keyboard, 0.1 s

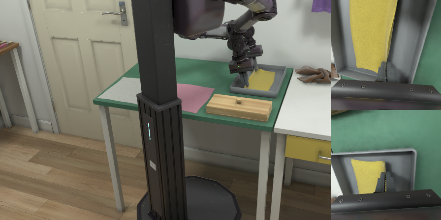R 335 835 1701, 23 97 -11, -89 26 38, 2. L 412 834 1872, 23 97 -10, -89 25 38, 2. Base. Camera 862, -3 49 87, 100 7 0

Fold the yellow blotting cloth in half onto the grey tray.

R> x2 L> x2
